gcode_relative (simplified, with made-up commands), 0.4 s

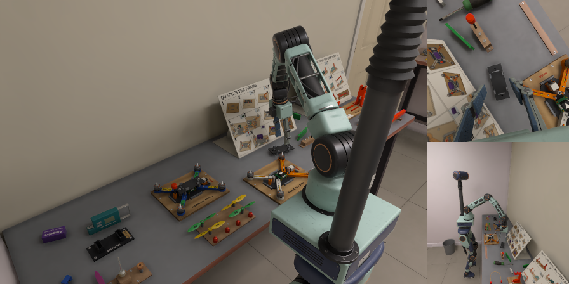R 483 -367 87, -6 -16 -98, -95 31 0, 64. Base. Camera -277 664 833, 66 -54 -53, -64 -77 -1

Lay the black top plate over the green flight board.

G91 G1 X0.5 Y-0.3 Z-8.2 A0.0 B0.1 C-0.2 S64.1
